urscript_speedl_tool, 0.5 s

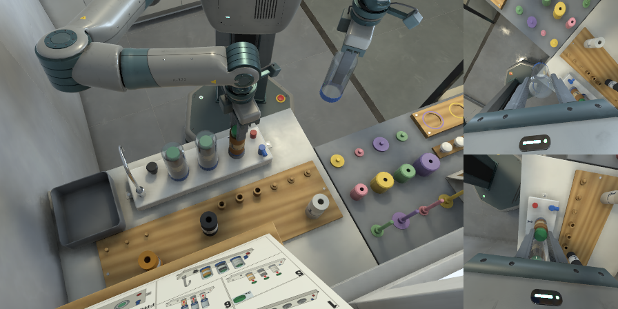R 27 806 455, 0 100 0, 37 0 -93, 33. L 277 678 556, 0 100 0, -35 0 -94, 57. Base. Camera 964, 1 90 43, 100 -1 0

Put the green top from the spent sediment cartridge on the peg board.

speedl(in_tool([0.000, 0.050, -0.057, 0.01, 0.02, 0.00]), a=5) # right
rq_move(206) # right
speedl(in_tool([0.000, 0.000, 0.000, 0.00, 0.00, 0.00]), a=5) # left
rq_move(164) # left
set_base([0.000, 0.000, 0.000])
